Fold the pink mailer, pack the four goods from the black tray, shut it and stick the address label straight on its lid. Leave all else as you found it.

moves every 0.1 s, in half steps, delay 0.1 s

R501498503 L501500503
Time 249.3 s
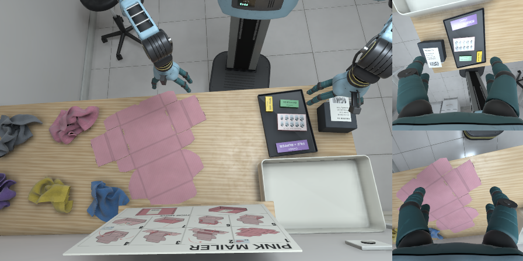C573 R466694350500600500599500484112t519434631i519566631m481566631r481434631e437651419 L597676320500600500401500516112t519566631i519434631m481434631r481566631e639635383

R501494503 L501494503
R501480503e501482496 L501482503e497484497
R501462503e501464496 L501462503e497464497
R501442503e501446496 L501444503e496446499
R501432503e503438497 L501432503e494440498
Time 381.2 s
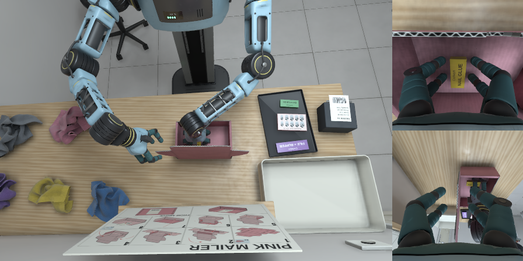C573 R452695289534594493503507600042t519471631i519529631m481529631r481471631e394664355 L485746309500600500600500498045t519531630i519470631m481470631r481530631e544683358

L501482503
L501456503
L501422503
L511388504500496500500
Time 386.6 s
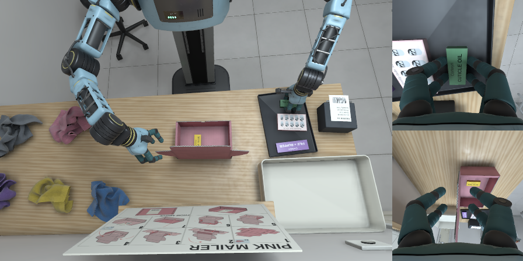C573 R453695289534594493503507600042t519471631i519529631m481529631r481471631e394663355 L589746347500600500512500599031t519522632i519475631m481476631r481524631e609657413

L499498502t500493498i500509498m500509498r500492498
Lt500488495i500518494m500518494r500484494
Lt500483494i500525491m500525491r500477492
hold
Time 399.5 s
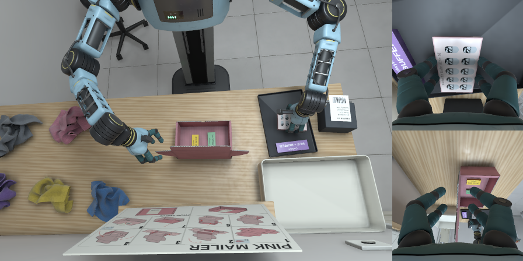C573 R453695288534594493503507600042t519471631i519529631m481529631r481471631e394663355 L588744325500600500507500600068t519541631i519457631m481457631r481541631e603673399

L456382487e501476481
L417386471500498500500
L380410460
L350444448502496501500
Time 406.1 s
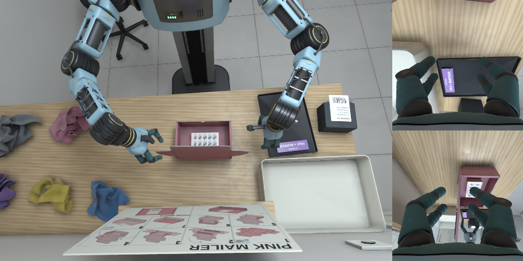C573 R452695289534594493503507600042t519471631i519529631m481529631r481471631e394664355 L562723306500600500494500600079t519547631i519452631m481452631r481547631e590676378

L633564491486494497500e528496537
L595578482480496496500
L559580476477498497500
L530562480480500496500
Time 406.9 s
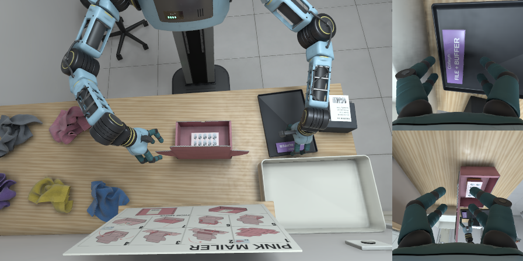C573 R453695288534594493503507600042t519471631i519529631m481529631r481471631e394663355 L586740301501599487491513599079t519547631i519452631m481452631r481547631e594678385

hold
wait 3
L495496502
hold
hold
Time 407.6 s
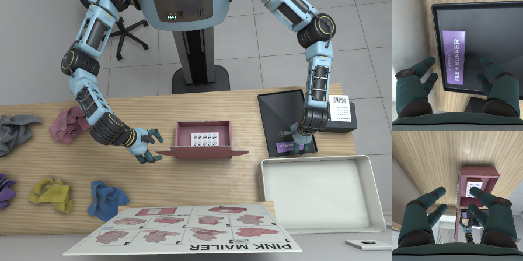C573 R453695289534594493503507600042t519471631i519529631m481529631r481471631e394663355 L586740301502599487491513599079t519547631i519452631m481452631r481547631e594678385

hold
hold
L499500502t500487500i500512500m500512500r500488500
hold
L497502503502500501500i500512500m500511500r500488500
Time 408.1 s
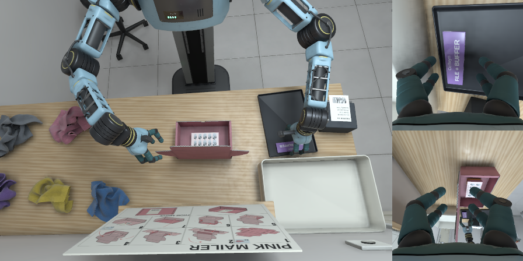C573 R453695289534594493503507600042t519471631i519529631m481529631r481471631e394663355 L585740301502599487491513599069t519542631i519457631m481457631r481543631e594678385

Lt500497500i500505500m500505500r500495500
L497502503t500492499i500513498m500512498r500487498
L497500503502500501500t500497500i500504500m500504500r500496500
L497502503t500500501i500501500m500501500r500501500
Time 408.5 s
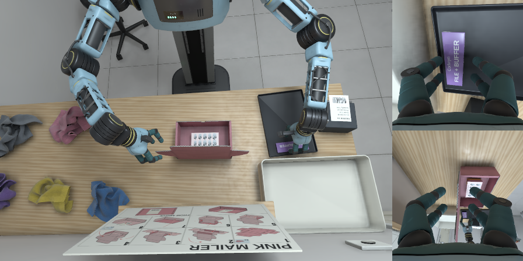C573 R453695288534594493503507600042t519471631i519529631m481529631r481471631e394663355 L585741301501599488491512599045t519531630i519470630m481469631r481530630e593678384

L497500503502500501500t500503501i500496501r500504501
L499502502503500499500m500497500
L499502502i500498500
L499512502506500500500
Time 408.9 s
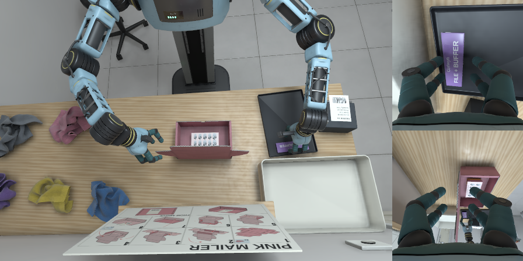C573 R453695289534594493503507600042t519471631i519529631m481529631r481471631e394663355 L585741301501599489491511599051t519534631i519466631m481466631r481534631e593678383

L497520501508500501500
L497518501508500501500
L497512503
L498504510
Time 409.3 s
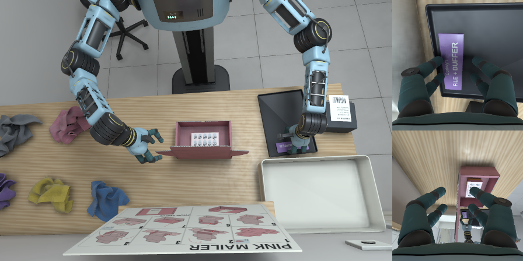C573 R453695288534594493503507600042t519471631i519529631m481529631r481471631e394663355 L585744301500600493491507599052t519534631i519466631m481466631r481534631e591679381

L497500518
L497498523
L497498525
L497498518
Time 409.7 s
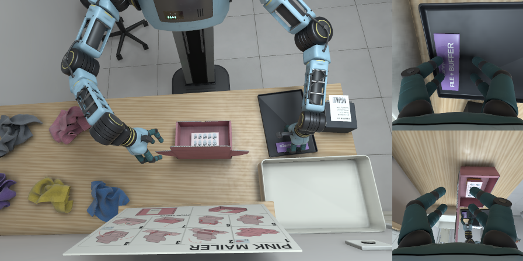C573 R453695289534594493503507600042t519471631i519529631m481529631r481471631e394663355 L585744304501600493491507599052t519534631i519466631m481466631r481534631e592679383

L498496510
L501488498498500499500
L499480491496500500500
L499482491
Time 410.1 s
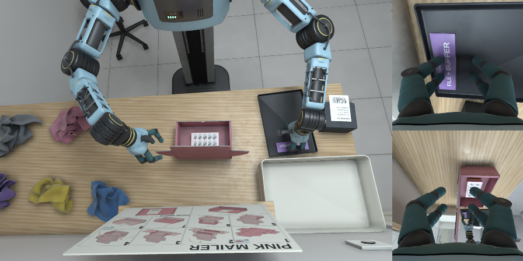C573 R453695288534594493503507600042t519471631i519529631m481529631r481471631e394663355 L584743304501600492491508599052t519534631i519466631m481466631r481534631e593679384

hold
L500494500498500499500
hold
hold
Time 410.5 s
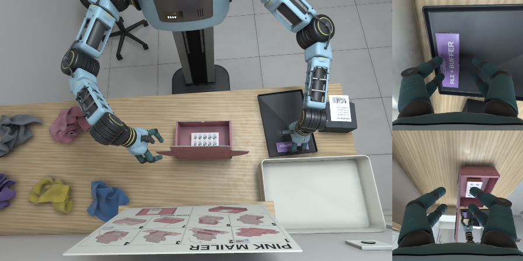C573 R453695289534594493503507600042t519471631i519529631m481529631r481471631e394663355 L585742304501600491491509599052t519534631i519466631m481466631r481534631e593678384

hold
L500496496498500499500
L502496490498502499500
L503506488502502501500
L502516494506502500500
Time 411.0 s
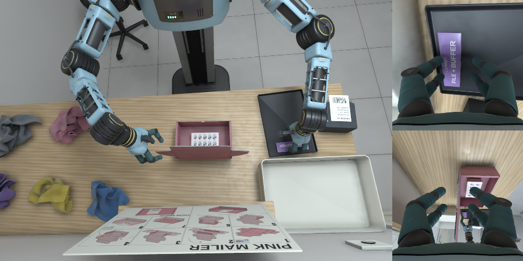C573 R453695289534594493503507600042t519471631i519529631m481529631r481471631e394663355 L585742302501600491492509599052t519534631i519466631m481466631r481534631e593678383

L501518498
L499510502
L498502510
L497498518
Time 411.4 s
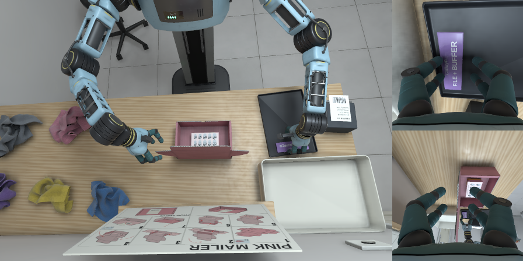C573 R453695288534594493503507600042t519471631i519529631m481529631r481471631e394663355 L585744302501600493492507599052t519534631i519466631m481466631r481534631e591679382

L497498525
L497498525
L497498518
hold
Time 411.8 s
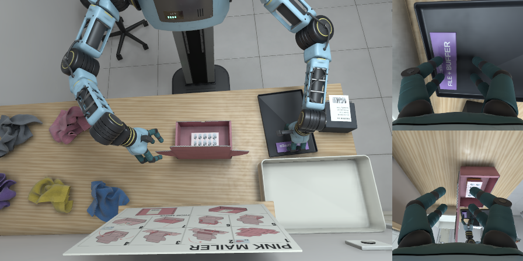C573 R453695289534594493503507600042t519471631i519529631m481529631r481471631e394663355 L585744305501600493492507599052t519534631i519466631m481466631r481534631e593679385

L498490499497500501500
L501482492496500500500
L501482492
hold
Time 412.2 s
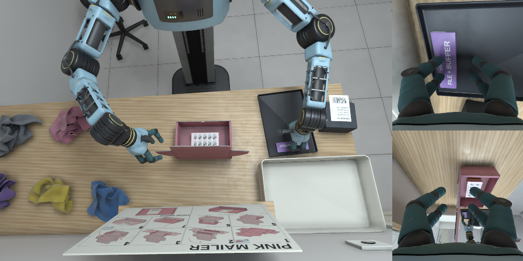C573 R453695288534594493503507600042t519471631i519529631m481529631r481471631e394663355 L585743304500600491492509599052t519534631i519466631m481466631r481534631e594678385

L498494499
hold
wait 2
L500498496
L499498487
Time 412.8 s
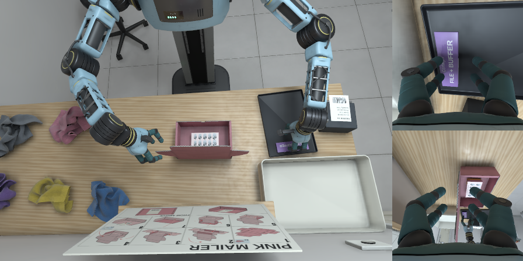C573 R453695288534594493503507600042t519471631i519529631m481529631r481471631e394663355 L585742304501600491492509599052t519534631i519466631m481466631r481534631e594678385

L499498480500498500500
L497502480
L500514485503498499500
L499526493
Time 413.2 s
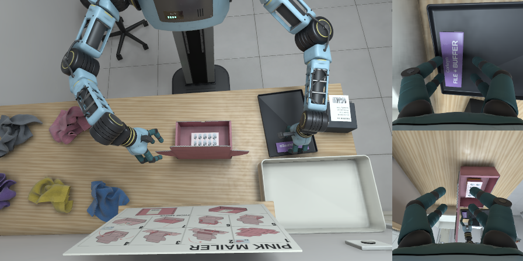C573 R453695288534594493503507600042t519471631i519529631m481529631r481471631e394663355 L585742301500600492491508599052t519534631i519466631m481466631r481534631e591679381

L499526497503500499500
hold
L499504502
hold
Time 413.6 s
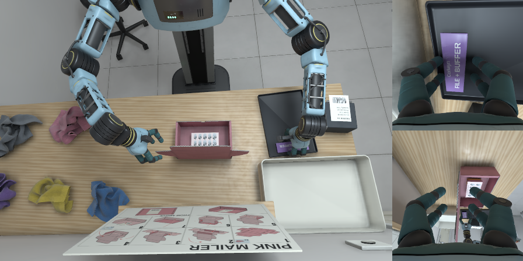C573 R453695289534594493503507600042t519471631i519529631m481529631r481471631e394663355 L585746300501600493491507599051t519534631i519466631m481466631r481534631e589680380

Li500499500
hold
L498500506502500501500
L497498512504502500500m500499501
L495498517508502501500
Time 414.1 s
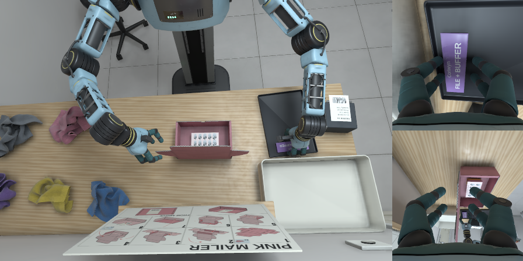C573 R453695288534594493503507600042t519471631i519529631m481529631r481471631e394663355 L585746300501600494491506599052t519534631i519466631m481466631r481534631e589680380

L495498517513502501500
L496498516513500501500
hold
Lm500501499
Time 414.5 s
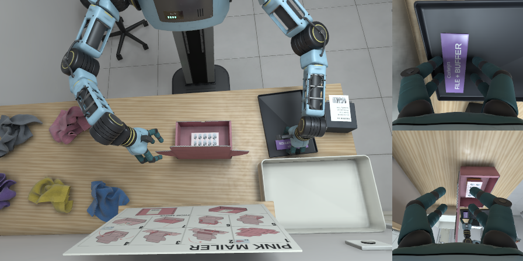C573 R453695289534594493503507600042t519471631i519529631m481529631r481471631e394663355 L585746303500600500492500600052t519534631i519466631m481465632r481534631e588680379

L499498504500500500500
hold
hold
hold
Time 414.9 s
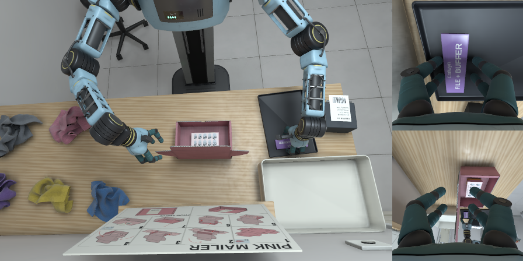C573 R453695289534594493503507600042t519471631i519529631m481529631r481471631e394663355 L585746303500600500492500600052t519534631i519466631m481466631r481534631e588680379

L500498500t500495499i500505500m500505500r500495499
L501500498500502500500
L500500496t500495500i500505500r500495500
L500502496500504500500t500495500i500505500m500505500r500495500
Lt500496500i500505500m500505500r500495500
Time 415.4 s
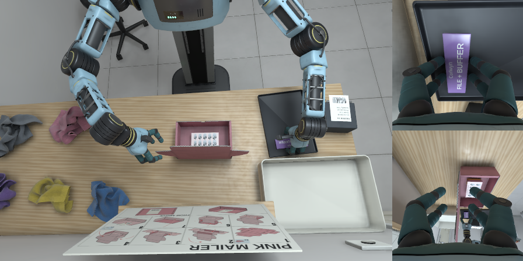C573 R453695288534594493503507600042t519471631i519529631m481529631r481471631e394663355 L585746302500600500493500600043t519529631i519470631m481470631r481529631e588680378

L497496501t500495500i500505500r500495500
L497474503t500498499i500504499
L495446502t500492498i500513497m500512497r500487497
L481408503t500487496i500522493m500521493r500479493e517470500
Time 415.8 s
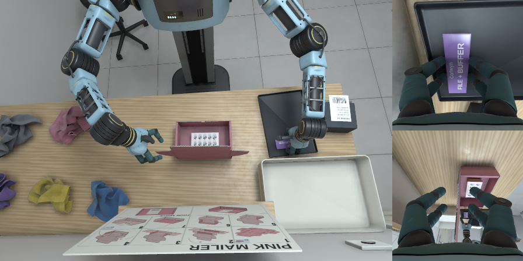C573 R453695288534594493503507600042t519471631i519529631m481529631r481471631e394663355 L585745302500600500494500600039t519527631i519472631m481472631r481527631e588679378

L464384505500502500500t500485495i500524492m500524492r500477492e517464496
L423384508t500486496
L387404513500504500500m500522493
L353438516502504501500
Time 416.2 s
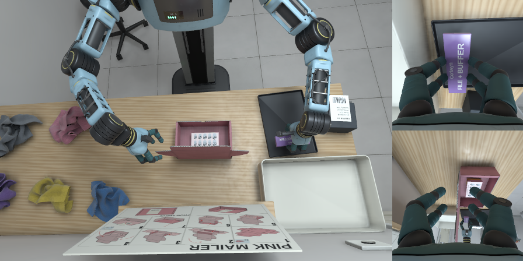C573 R453695289534594493503507600042t519471631i519529631m481529631r481471631e394663355 L580730302500600500495500600035t519525630i519473631m481474631r481525631e591675379

L335468518502504501500
L325488516502504501500
L322498513502504501500
L323502511502504501500e421520444
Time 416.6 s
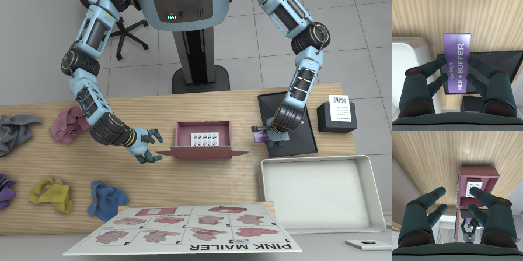C573 R452695288534594493503507600042t519471631i519529631m481529631r481471631e394663355 L552722305501600500497500600035t519525630i519473631m481474631r481525631e583678372

L323502506499504502500e411516443
L324504504499504502500e402512443
L325504505499504502500e392510446
L336504505499504502500e390504451
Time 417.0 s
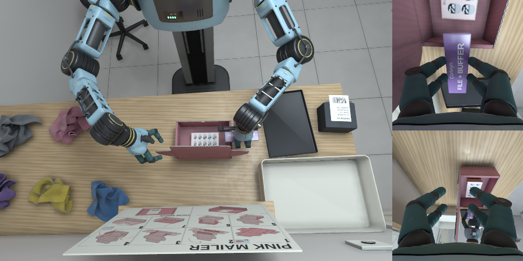C573 R452695288534594493503507600042t519471631i519529631m481529631r481471631e394663355 L527723305501600500499500600035t519525630i519473631m481474631r481525631e573680365

L349504506499504502500
L373502505499504502500
L399502505
L436500504
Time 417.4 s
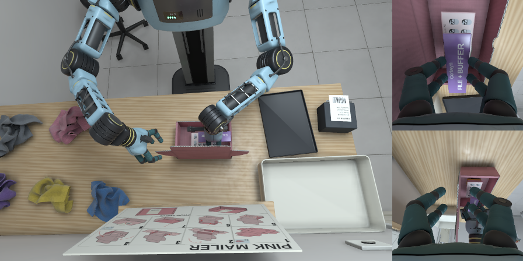C573 R452695288534594493503507600042t519471631i519529631m481529631r481471631e394663355 L501724306500600501501499600035t519525630i519473631m481474631r481525631e555680358

hold
hold
hold
hold
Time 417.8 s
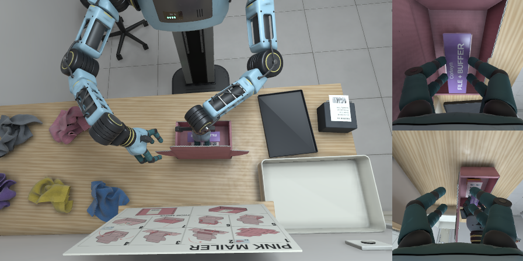C573 R452695288534594493503507600042t519471631i519529631m481529631r481471631e394663355 L493724306500600501502499600035t519525630i519473631m481474631r481525631e549680357

hold
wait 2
L504500501
hold
hold
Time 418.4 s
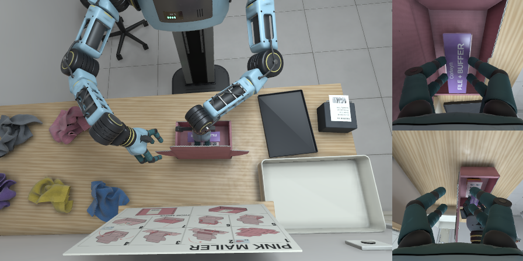C573 R452695288534594493503507600042t519471631i519529631m481529631r481471631e394663355 L493724306500600500502500600035t519525630i519473631m481474631r481525631e549680357

hold
hold
L501518503
L501538503
L503558503
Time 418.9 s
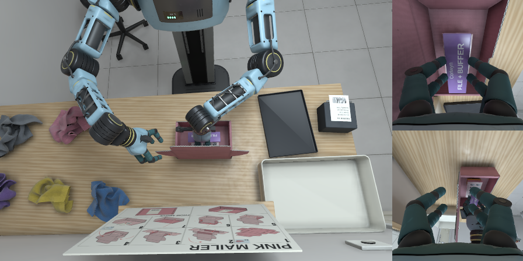C573 R452695289534594493503507600042t519471631i519529631m481529631r481471631e394663355 L493726306500600500502500600035t519525630i519473631m481474631r481525631e549680357

L503564503
L501562503
L501552503
L501534503
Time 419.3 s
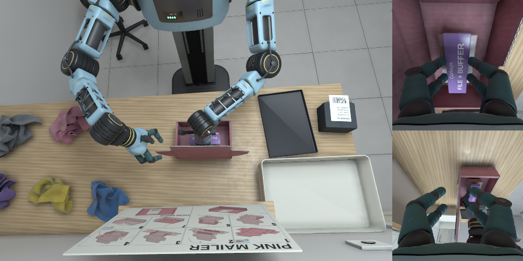C573 R452695288534594493503507600042t519471631i519529631m481529631r481471631e394663355 L493737306500600501502499600035t519525630i519473631m481474631r481525631e548684359

L501516503
hold
hold
hold
Lt500493499i500512497m500512497r500489497
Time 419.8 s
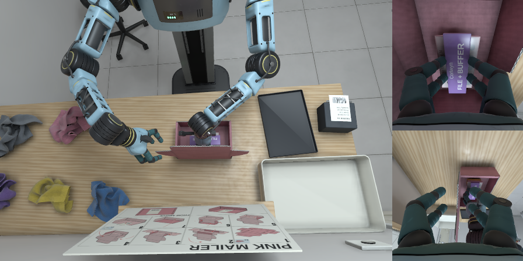C573 R452695289534594493503507600042t519471631i519529631m481529631r481471631e394663355 L493739306500600500502500600036t519525630i519473631m481474631r481525631e548685360

Lt501500500i500501500m500501500r500501500
Lt500502500i500498500m500498500r500502500
Lt500504500i500496500m500496500r500504500
Lt500506500i500494500m500494500r500506500
Lt500506500i500494500m500494500r500506500
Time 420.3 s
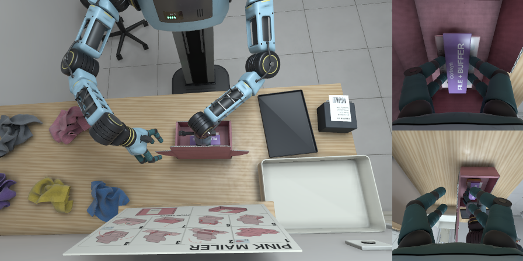C573 R452695288534594493503507600042t519471631i519529631m481529631r481471631e394663355 L493739306500600500502500600042t519528631i519470631m481471631r481529631e548685360

Li500497500m500496500r500504500
Lm500499500
L501494503
L501484503
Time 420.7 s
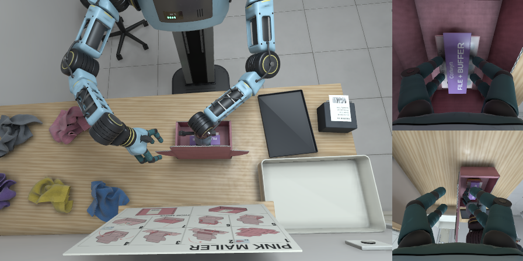C573 R452695288534594493503507600042t519471631i519529631m481529631r481471631e394663355 L493739306500600500502500600051t519534630i519466631m481467631r481533631e548685360

L502456501498506499500
L506422502498512499500
L511400504499532497500
L523398507497558497500
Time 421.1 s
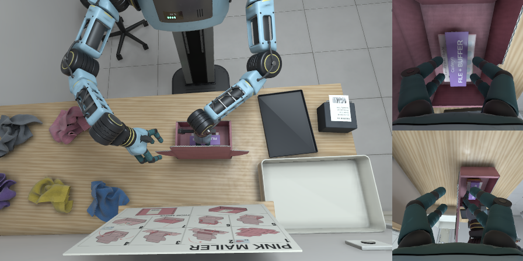C573 R452695288534594493503507600042t519471631i519529631m481529631r481471631e394663355 L494731306500600499506501600051t519534630i519466631m481467631r481533631e549683359

L530412510497582497500e536454486
L537430510495596496500
L539446511496602494500
L539456511496602494500
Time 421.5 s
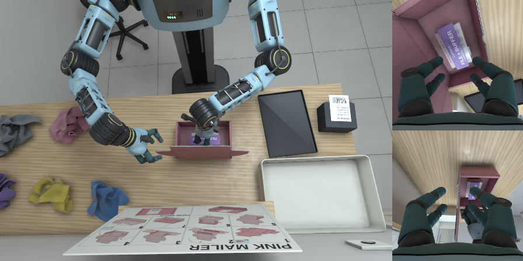C573 R452695288534594493503507600042t519471631i519529631m481529631r481471631e394663355 L499717307501600496554503584051t519534630i519466631m481467631r481533631e557676357

L537460510496602494500
L537462510496602494500
L537462509495600496500
L538464507493600495500
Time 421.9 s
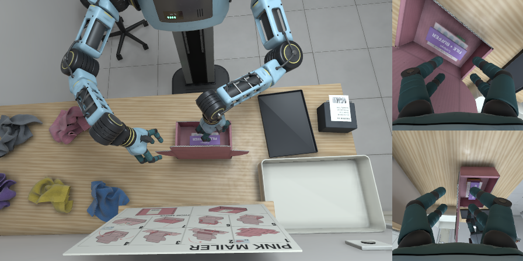C573 R452695288534594493503507600042t519471631i519529631m481529631r481471631e394663355 L505710308501600492591502541051t519534630i519466631m481467631r481533631e564672358

L539464505493600497500
L540464501492602499500
L544462498489602500500
L546464493488600502500
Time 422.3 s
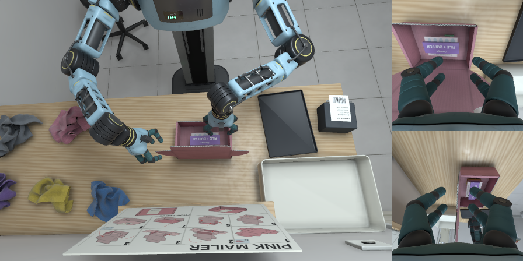C573 R452695289534594493503507600042t519471631i519529631m481529631r481471631e394663355 L510705308497599489600502492051t519534630i519466631m481467631r481533631e570669360

L548464489488600504500
L548464483486600507500
L549462479484600509500e542478523
L551462475483600510500
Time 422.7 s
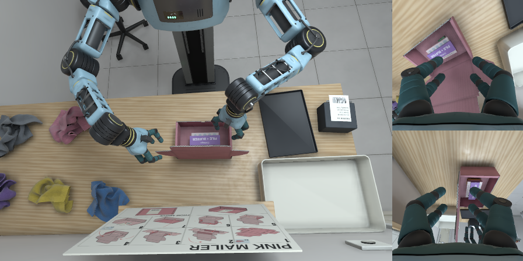C573 R452695289534594493503507600042t519471631i519529631m481529631r481471631e394663355 L519699306485598486575502434051t519534630i519466631m481467631r481533631e580666365

L552462473483598510500
L551466469483598510500
L549472457483594510500
L547480443485588509500
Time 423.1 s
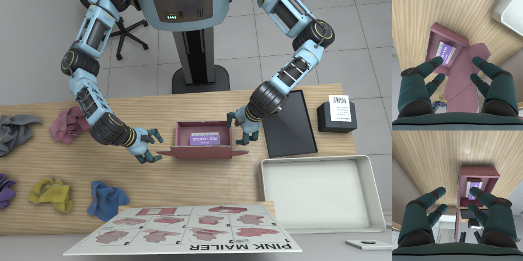C573 R452695289534594493503507600042t519471631i519529631m481529631r481471631e394663355 L527693300472595489529498404051t519534630i519466631m481467631r481533631e584663367

L538494433488568508500
L526508431491544505500
L513514445
L505510467
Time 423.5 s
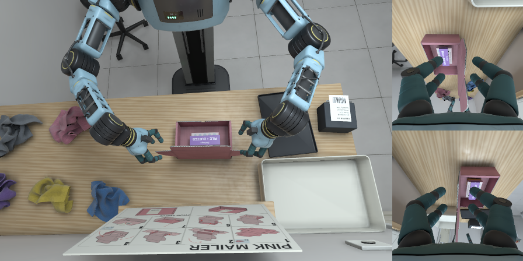C573 R452695288534594493503507600042t519471631i519529631m481529631r481471631e394663355 L532693289465593495499494400051t519534630i519466631m481467631r481533631e577662362

L501504487
hold
hold
hold
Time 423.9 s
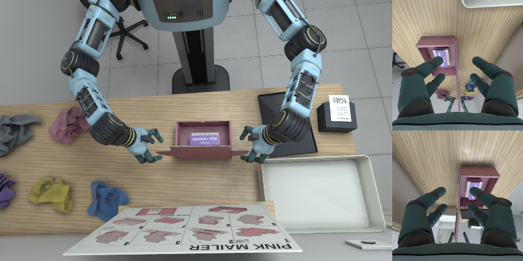C573 R452695289534594493503507600042t519471631i519529631m481529631r481471631e394663355 L532694287465594494498493400051t519534630i519466631m481467631r481533631e576661361

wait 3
L499498504
hold
hold
R506512502t500505500i500495500m500495500r500505500 L493512501500502500500t500495500i500505500m500505500r500495500
R510526502 L487526499
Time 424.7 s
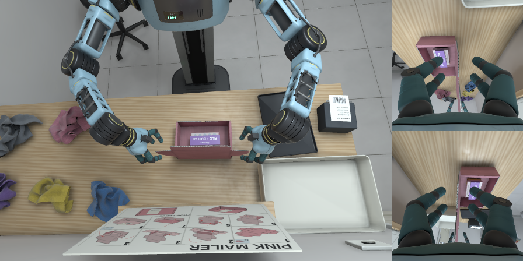C573 R452695288534594493503507600042t519471631i519529631m481529631r481471631e394663355 L532694287465594494498493400051t519534630i519466631m481467631r481533631e576661361

R514538502t500505500m500495500r500505500 L481540499i500505500
R515542500t500505500i500495500m500495500r500505500 L481546499t500496500i500505500m500505500r500495500
R516544502t500505500i500495500m500495500r500505500 L482546501t500496500i500505500m500504500r500495500
R514540502t500505500i500495500m500495500r500505500 L484540502t500496500i500505500m500504500
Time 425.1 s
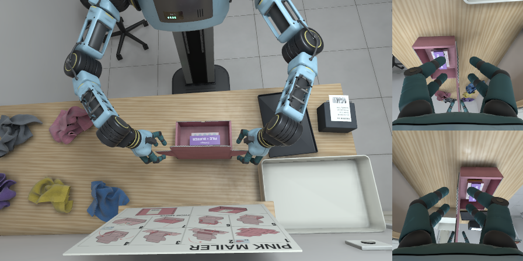C573 R455702288534594493502506600028t519479631i519523631m481523631r481478631e396666355 L529701287465594495497493400038t519527631i519473631m481473631r481527631e574664361

R509526504t500505500i500495500m500495500r500505500 L490528504t500496500i500505500m500504500r500496500
R506514502t500505500i500495500m500495500r500505500 L494514504t500496500i500505500m500504500r500496500
Rt500505500i500495500m500495500r500505500 Lt500496500i500505500m500504500r500496500
Rt500505500i500495500m500495500r500505500 Lt500496500i500505500m500504500r500496500
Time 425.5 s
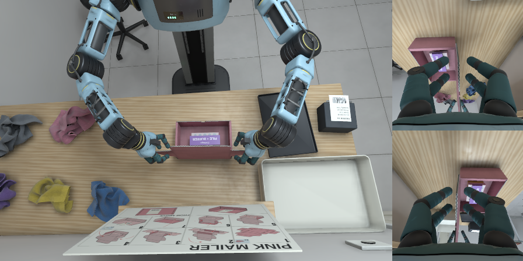C573 R456705288534594493503507600018t519484631i519518631m481518631r481482631e396668355 L528705287465594495497493400029t519523631i519478631m481477631r481523631e574666361

Rt500505500i500495500m500495500r500505500 Lt500496500i500505500m500504500r500496500
Rt500505500i500495500m500495500r500505500 Lt500496500i500505500m500504500r500496500
Rt500505500i500495500m500495500r500505500 Lt500496500i500505500m500504500r500496500
Rt500505500i500495500m500495500r500505500 Lt500496500i500505500m500504500r500496500
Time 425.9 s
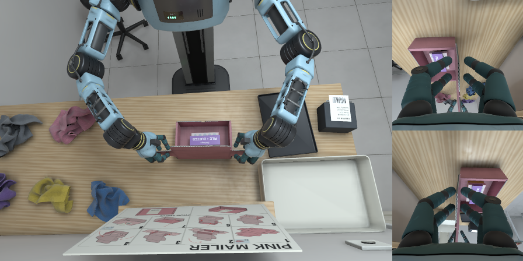C573 R456705288534594493503507600005t519491631i519512631m481512631r481489631e396668355 L528705287465594494497493400018t519518631i519484631m481482631r481518631e574666361

Rt500505500i500495500m500495500r500505500 Lt500496500i500505500m500504500r500496500
R499498504i500495500m500495500r500505500 Lt500496500i500505500m500499500r500496500
Rt500501500i500499500m500497500r500503500 Lt500496500i500505500r500501500
Rt500504497i500494497m500495497r500505497 Lt500496500i500505500
